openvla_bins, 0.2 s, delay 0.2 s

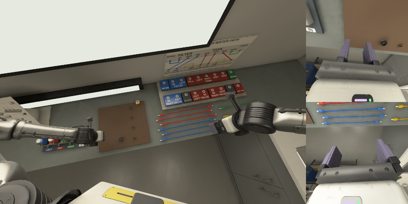R 307 97 504, -4 29 96, 94 -31 13, 94. L -325 221 705, 0 36 93, 99 -12 5, 38. Base. Head 12 69. Camera 836, 0 -36 -93

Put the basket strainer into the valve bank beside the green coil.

128 128 128 128 128 128 255 155 131 137 128 128 128 103 128 128 128 128 128
